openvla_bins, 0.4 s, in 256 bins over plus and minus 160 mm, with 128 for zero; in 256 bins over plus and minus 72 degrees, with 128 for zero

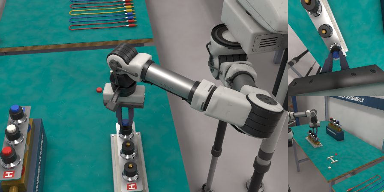R -55 70 1130, 0 74 67, -99 -7 8, 21. Base. Camera 959, 0 -74 -67

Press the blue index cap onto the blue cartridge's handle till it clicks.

128 137 136 128 128 128 25 128 128 128
